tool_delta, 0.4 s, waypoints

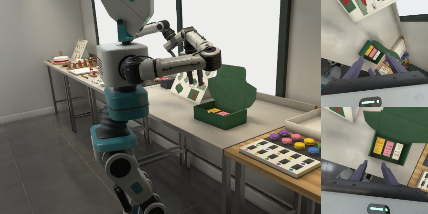R 164 364 1539, 12 99 12, 68 0 -73, 54. L 146 282 1721, 52 79 -32, 83 -56 -1, 84. Base. Camera 582, -2 30 95, 100 6 0

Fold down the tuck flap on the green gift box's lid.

R500499500500500500500 L500499499500500500500 B500500429
